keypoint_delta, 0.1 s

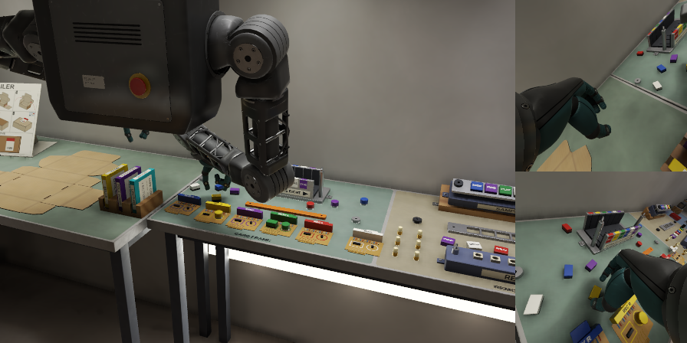R -130 603 1341, -16 98 15, 98 13 17, 24, tips 15 20 124, 15 74 125, 6 44 73, -10 41 64. L -403 478 1474, 0 100 0, -65 0 -76, 33, tips 15 -23 125, 24 -71 125, 7 -71 125, -10 -40 66. Base. Camera 650, 0 38 93, 100 0 0

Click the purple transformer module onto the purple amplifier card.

R500500500496500499504501501t500498500i501503500m500500503r500499501 L500500500497500497503500504t500500500i500500500m500500500r500500500 B500500500
